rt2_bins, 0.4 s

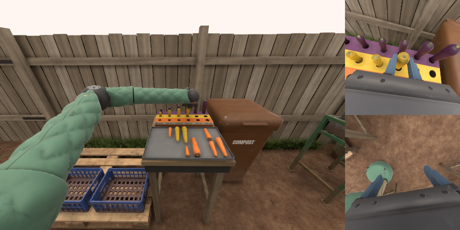R 426 -606 294, 0 0 -100, 0 -100 0, 110. L 988 72 145, 76 15 -63, 20 -98 0, 28. Base. Head 12 27. Camera 149 16 499, 87 19 -46, 21 -98 0

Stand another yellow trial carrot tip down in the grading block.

0 128 128 128 128 128 128 0 128 128 111 128 128 128 155 128 128 128 128 128
